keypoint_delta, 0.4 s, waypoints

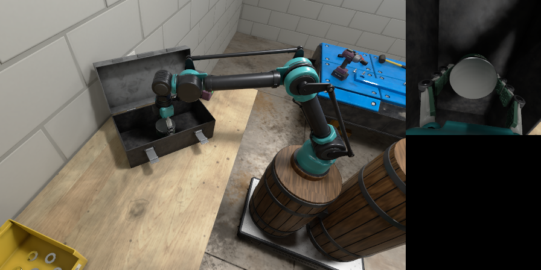R -107 771 680, 0 100 0, 48 0 -88, 91. Camera 824, 6 76 64, 100 -8 0

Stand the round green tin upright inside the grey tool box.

R500527500505501491496501508
